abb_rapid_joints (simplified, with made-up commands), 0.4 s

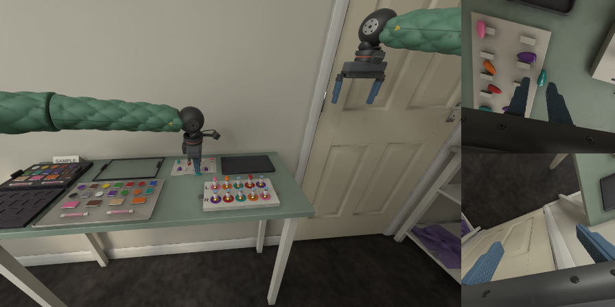R joints 129 50 -113 88 -66 99 -145, 801 -382 297, 0 0 -100, 0 100 0, 110. L joints 112 46 -110 115 -86 78 -14, 725 179 41, 13 2 -99, -98 -17 -13, 26. Torso joints 449. Camera 152 5 434, 87 6 -49, 7 -100 0
T_ROB_R: MoveAbsJ [129.0,50.2,-112.9,88.5,-66.5,98.5,-144.9], v10, fine, tool0;
T_ROB_R: g_MoveTo 110.0;
T_ROB_L: MoveAbsJ [111.7,45.9,-110.4,114.7,-86.2,77.5,-13.5], v10, fine, tool0;
T_ROB_L: g_MoveTo 26.0;
Set_torso [448.8];

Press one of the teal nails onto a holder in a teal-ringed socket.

T_ROB_R: MoveAbsJ [129.0,50.3,-112.9,88.5,-66.4,98.5,-144.9], v10, fine, tool0;
T_ROB_L: MoveAbsJ [110.6,45.5,-109.5,112.6,-79.0,80.4,-16.4], v40, fine, tool0;
